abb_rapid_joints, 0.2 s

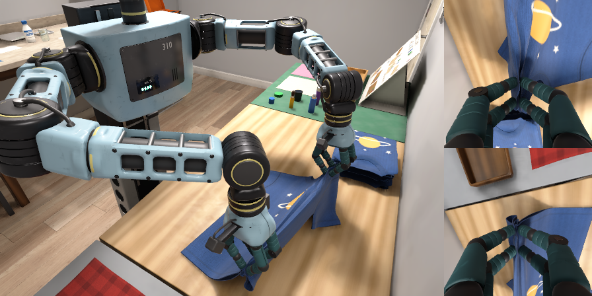R joints 95 36 -101 80 -91 77 47, 581 -188 118, 14 -1 -99, -99 4 -14, 1, tips 18 -10 129, 19 7 128, -19 8 129, -19 -8 129. L joints 95 31 -101 76 -90 76 -137, 591 164 117, 15 -1 -99, -99 4 -15, 0, tips 18 9 129, 19 -7 128, -19 -8 129, -19 9 129. Torso joints 689. Base. Camera 728 -447 584, -52 62 -58, 76 65 0
T_ROB_R: MoveAbsJ [94.7,36.0,-100.5,80.5,-91.2,77.2,47.0], vmax, fine, tool0;
T_ROB_R: g_MoveTo 1.4;
T_ROB_R: Set_thumb [18.4,-10.2,129.3];
T_ROB_R: Set_index [18.6,7.3,128.3];
T_ROB_R: Set_middle [-18.6,7.5,128.7];
T_ROB_R: Set_ring [-18.6,-8.5,129.2];
T_ROB_L: MoveAbsJ [94.8,31.4,-101.1,76.2,-89.8,76.1,-137.3], vmax, fine, tool0;
T_ROB_L: g_MoveTo 0.0;
T_ROB_L: Set_thumb [18.5,8.8,128.6];
T_ROB_L: Set_index [18.6,-6.8,128.3];
T_ROB_L: Set_middle [-18.6,-7.8,128.9];
T_ROB_L: Set_ring [-18.6,8.5,128.7];
Set_torso [689.3];
Set_base [0.0,0.0,0.0];

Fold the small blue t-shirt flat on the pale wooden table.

T_ROB_R: MoveAbsJ [97.3,37.8,-99.8,84.1,-93.5,76.8,49.2], vmax, fine, tool0;
T_ROB_R: g_MoveTo 0.0;
T_ROB_R: Set_thumb [18.5,13.8,115.3];
T_ROB_R: Set_index [18.6,-25.2,104.4];
T_ROB_R: Set_middle [-18.6,-26.1,103.8];
T_ROB_R: Set_ring [-18.6,26.5,103.2];
T_ROB_L: MoveAbsJ [97.5,33.5,-100.5,80.1,-92.0,75.4,-135.0], vmax, fine, tool0;
T_ROB_L: Set_thumb [18.5,-13.1,115.7];
T_ROB_L: Set_index [18.6,25.9,104.4];
T_ROB_L: Set_middle [-18.6,26.2,103.8];
T_ROB_L: Set_ring [-18.6,-25.3,103.7];
Set_base [-0.1,-0.1,0.0];
